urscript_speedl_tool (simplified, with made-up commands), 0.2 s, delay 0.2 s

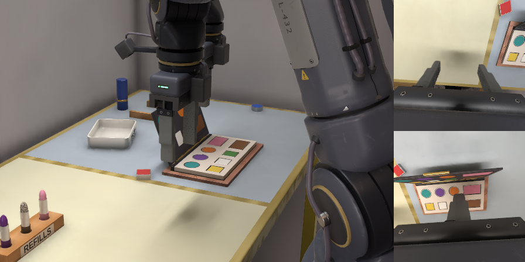R 18 349 1135, 0 100 0, 39 0 92, 0. L -22 341 873, 0 100 0, 39 0 92, 70. Camera 1259, 1 34 94, 100 -2 0

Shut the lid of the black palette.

right: speedl(in_tool([0.161, 0.007, -0.022, 0.00, 0.00, 0.00]), a=5)
right: rq_move(254)
left: speedl(in_tool([0.000, 0.000, 0.000, 0.00, 0.00, 0.00]), a=5)
left: rq_move(92)
